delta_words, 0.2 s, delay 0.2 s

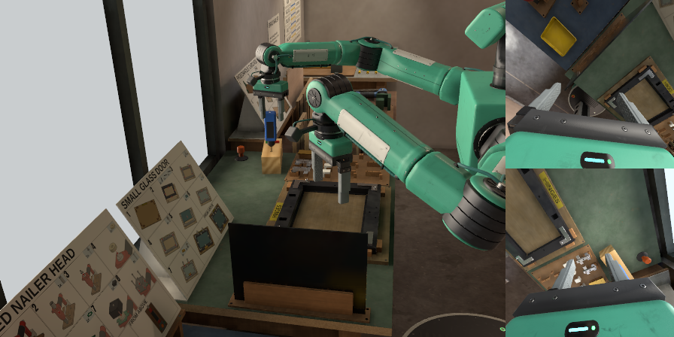R 31 572 1715, 0 100 -1, -85 0 52, 59. L 139 513 1037, 1 100 0, -33 0 94, 110. Base. Camera 821, -2 41 91, 100 6 0

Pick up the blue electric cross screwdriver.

R up 30 away 103 ccw 18 L right 0 B500500500
